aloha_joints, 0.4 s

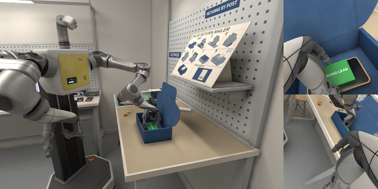R joints 60 93 -65 110 129 -57 -61, 524 -399 140, 0 0 -100, 17 99 0, 67, tips 9 -6 134, 16 107 135, 7 47 80, -11 43 72. L joints 74 31 -92 105 37 -90 146, 663 20 29, 19 -21 -96, -73 -69 1, 36, tips 12 -10 134, 16 -76 135, 7 -48 68, -11 -47 60. Torso joints 731. Base. Camera 944 -660 425, -44 86 -28, 89 45 -2
[1.293, 0.544, -1.604, 1.825, 0.652, -1.567, 2.552, 0.35, 0.012, -0.010, 0.134, 0.016, -0.076, 0.135, 0.007, -0.048, 0.068, -0.011, -0.047, 0.060, 1.040, 1.624, -1.130, 1.928, 2.245, -0.999, -1.068, 0.65, 0.009, -0.006, 0.134, 0.016, 0.107, 0.135, 0.007, 0.047, 0.080, -0.011, 0.043, 0.072, 0.731, 0.000, 0.000, 0.000]

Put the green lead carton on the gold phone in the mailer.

[1.292, 0.544, -1.604, 1.825, 0.652, -1.567, 2.552, 0.38, 0.012, -0.007, 0.134, 0.016, -0.078, 0.136, 0.007, -0.048, 0.068, -0.011, -0.047, 0.060, 1.040, 1.625, -1.130, 1.929, 2.246, -0.998, -1.068, 0.64, 0.009, -0.006, 0.133, 0.017, 0.108, 0.135, 0.007, 0.047, 0.080, -0.011, 0.044, 0.071, 0.731, 0.000, 0.000, 0.000]
